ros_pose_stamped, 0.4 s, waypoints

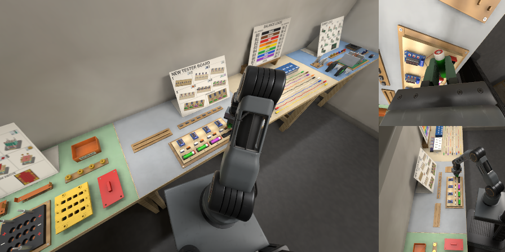R 432 -265 73, 1 0 -100, -73 -68 -1, 17. Base. Head -19 53. Camera 11 142 746, 57 -20 -80, -32 -95 0
pose: {position: {x: 0.4317, y: -0.2650, z: 0.0731}, orientation: {x: -0.917, y: 0.399, z: -0.003, w: 0.002}}
gripper: {position: 0.0168}
base: {forward: 0.0000, left: 0.0000, turn_left: 0.000}
head: {pan: -0.329, tilt: 0.921}

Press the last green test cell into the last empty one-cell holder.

pose: {position: {x: 0.3996, y: -0.2395, z: 0.0673}, orientation: {x: -0.795, y: 0.606, z: 0.000, w: 0.002}}
gripper: {position: 0.0000}
base: {forward: -0.0002, left: 0.0000, turn_left: 0.000}
